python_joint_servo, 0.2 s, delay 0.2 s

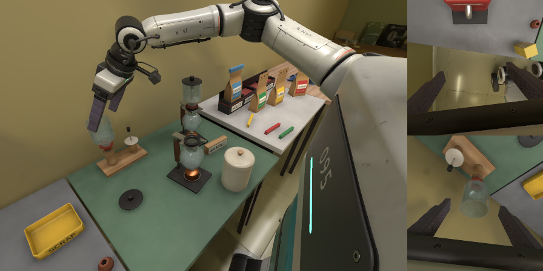R joints 111 30 -113 78 -84 55 29, 665 -152 215, 47 16 -87, -32 95 0, 101. L joints 129 70 -113 112 -73 98 -139, 387 346 246, 0 0 -100, 0 -100 0, 128. Torso joints 214. Base. Camera 203 157 523, 32 -73 -61, -90 -43 4
right.servo_j([1.930, 0.531, -1.973, 1.360, -1.464, 0.966, 0.503])
right.gripper.move(0.101)
left.servo_j([2.247, 1.218, -1.964, 1.960, -1.272, 1.715, -2.424])
left.gripper.move(0.128)
torso.move(0.214)
base.move(0.000, 0.000, 0.000)

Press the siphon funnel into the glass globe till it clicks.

right.servo_j([1.819, 0.453, -1.982, 1.231, -1.494, 0.893, 0.472])
right.gripper.move(0.081)
